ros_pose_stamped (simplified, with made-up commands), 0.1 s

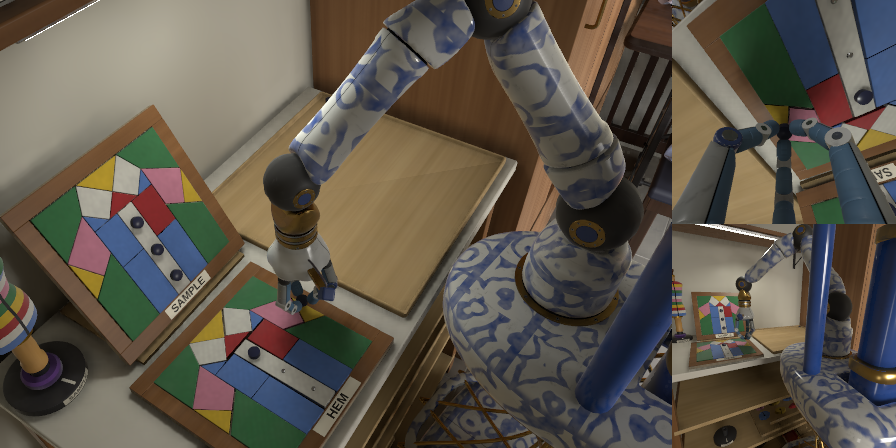R 364 292 61, 0 -1 -100, 77 64 0, 15, tips 0 -15 146, 14 8 146, -14 8 146. Base. Camera -59 680 845, 46 -51 -73, -75 -66 -1
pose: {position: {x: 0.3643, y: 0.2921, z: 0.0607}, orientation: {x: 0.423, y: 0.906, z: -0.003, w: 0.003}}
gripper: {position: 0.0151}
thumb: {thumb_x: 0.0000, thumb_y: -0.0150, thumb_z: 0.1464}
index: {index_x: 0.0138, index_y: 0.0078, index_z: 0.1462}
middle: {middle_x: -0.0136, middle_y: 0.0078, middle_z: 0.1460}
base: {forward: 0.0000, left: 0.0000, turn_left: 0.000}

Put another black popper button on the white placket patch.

pose: {position: {x: 0.3388, y: 0.3418, z: 0.0601}, orientation: {x: 0.423, y: 0.906, z: -0.001, w: 0.001}}
gripper: {position: 0.0000}
thumb: {thumb_x: 0.0000, thumb_y: -0.0115, thumb_z: 0.1452}
index: {index_x: 0.0096, index_y: 0.0050, index_z: 0.1441}
middle: {middle_x: -0.0093, middle_y: 0.0052, middle_z: 0.1440}
base: {forward: -0.0001, left: 0.0001, turn_left: 0.000}
